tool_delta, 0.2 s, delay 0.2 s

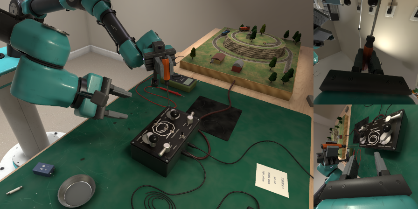R -73 316 418, 81 50 30, -13 66 -74, 44. L 37 272 540, 24 -2 -97, 96 -12 24, 17. Camera 465, 3 60 80, 100 -4 0

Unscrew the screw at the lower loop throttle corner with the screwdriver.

R500500500500500500500 L502499498529500505483
